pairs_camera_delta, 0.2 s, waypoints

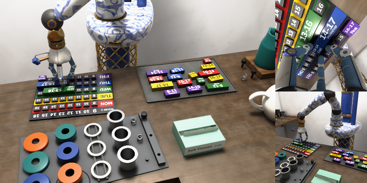R -303 -54 1064, -3 78 63, -15 -63 76, 37, tips 0 -35 149, 19 11 147, -19 11 146. Base. Camera 706, 1 -75 -66

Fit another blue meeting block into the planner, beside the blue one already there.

position x=+0 y=+0 z=+0 rotation rx=+0.1 ry=+0.0 rz=+0.0 grip=+1 thumb thumb_x=+0 thumb_y=-3 thumb_z=-2 index index_x=+0 index_y=+1 index_z=+0 middle middle_x=+0 middle_y=+1 middle_z=+0 | base forward=+0 left=+0 turn_left=+0.0
